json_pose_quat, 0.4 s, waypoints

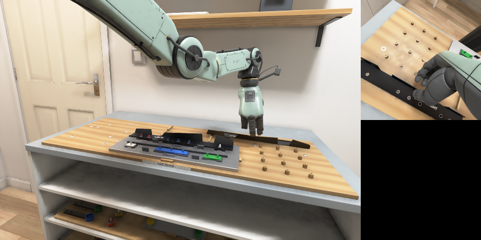R 771 -177 77, 49 1 -87, -83 -30 -47, 19, tips 19 37 149, 31 75 150, 8 75 150, -13 48 80. Base. Camera -8 -375 312, 78 56 -27, 59 -81 3
{"arm": {"position": [0.771, -0.177, 0.077], "rotation": [0.155, -0.782, 0.569, -0.202], "gripper": 0.019, "thumb": [0.019, 0.037, 0.149], "index": [0.031, 0.075, 0.150], "middle": [0.008, 0.075, 0.150], "ring": [-0.013, 0.048, 0.080]}, "base": [0.000, 0.000, 0.000]}

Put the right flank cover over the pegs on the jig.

{"arm": {"position": [0.773, -0.182, 0.072], "rotation": [0.153, -0.774, 0.581, -0.200], "thumb": [0.020, 0.037, 0.148], "middle": [0.009, 0.075, 0.150], "ring": [-0.014, 0.049, 0.079]}}
